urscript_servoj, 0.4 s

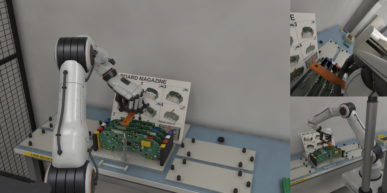R joints -20 31 86 -67 96 92, 648 65 191, -1 -4 -100, 3 -100 4, 7, tips 25 47 154, 26 86 156, 9 64 89, -14 61 80, -31 60 72. Torso joints 557. Base. Camera -508 -430 920, 83 32 -45, 35 -94 -1
servoj([-0.3530, 0.5483, 1.4970, -1.1634, 1.6817, 1.6004])
rq_move(242)
set_thumb([0.025, 0.047, 0.154])
set_index([0.026, 0.086, 0.156])
set_middle([0.009, 0.064, 0.089])
set_ring([-0.014, 0.061, 0.080])
set_little([-0.031, 0.060, 0.072])
set_torso([0.557])
set_base([0.000, 0.000, 0.0000])

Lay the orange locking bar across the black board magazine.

servoj([-0.3661, 0.5929, 1.5042, -1.1492, 1.6560, 1.6724])
rq_move(255)
set_thumb([0.026, 0.059, 0.149])
set_index([0.028, 0.075, 0.151])
set_ring([-0.015, 0.062, 0.079])
set_base([0.000, 0.000, 0.0003])
